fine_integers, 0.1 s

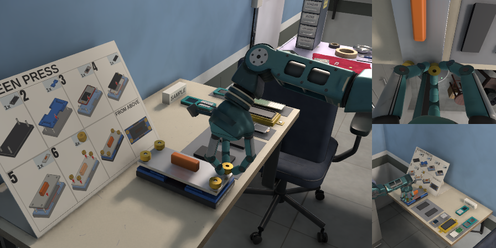R 485 125 905, -1 0 -100, -21 -98 1, 22, tips 0 -19 152, 18 10 152, -16 9 152. Base. Camera 81 675 1392, 61 -62 -49, -70 -71 3
48549,12486,90506,31193,-3243,-219,2169,0,-1868,15219,1797,1038,15186,-1559,900,15170,0,0,0

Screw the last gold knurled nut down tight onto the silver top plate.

48559,12490,90398,29295,-11208,-109,679,0,-1078,14880,817,591,14766,-590,118,14656,-1,0,-2
